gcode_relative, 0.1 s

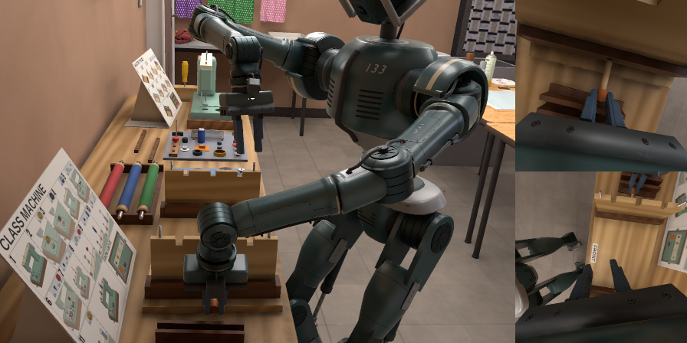R 387 -33 280, 3 24 -97, 99 -15 0, 32. L 579 155 49, -13 -23 -96, -87 49 0, 15. Base. Camera 1001 857 651, -54 -76 -37, -82 57 5

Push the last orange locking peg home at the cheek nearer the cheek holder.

T2 G91 G1 X-0.3 Y-1.3 Z0.0 A0.0 B0.0 C0.0 S0.0
